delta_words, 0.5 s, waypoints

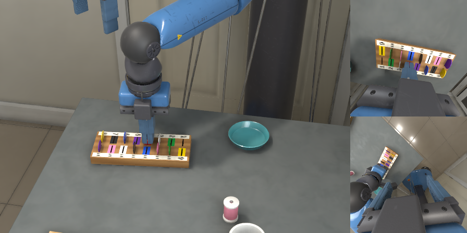R -169 545 987, 0 100 0, -64 0 76, 94. L -73 763 878, 0 100 0, -100 0 8, 0. Camera 800, -1 63 78, 100 2 0

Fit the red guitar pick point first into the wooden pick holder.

R right 1 L right 1 down 1 tipaway 0 open 14
